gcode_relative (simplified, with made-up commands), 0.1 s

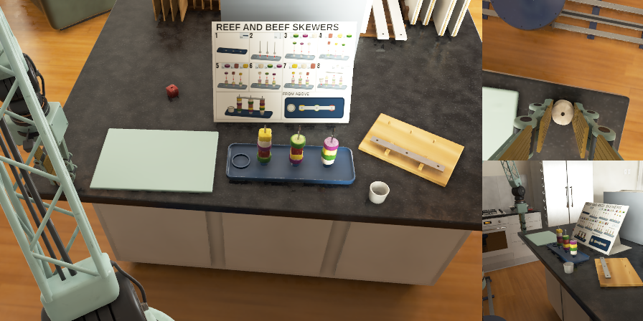R 522 316 33, 0 0 -100, -4 100 0, 34. Camera -220 -251 1018, 65 6 -76, 9 -100 -1

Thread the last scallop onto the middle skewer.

G91 G1 X3.4 Y-17.9 Z9.0 A0.0 B0.0 C0.0 S30.8
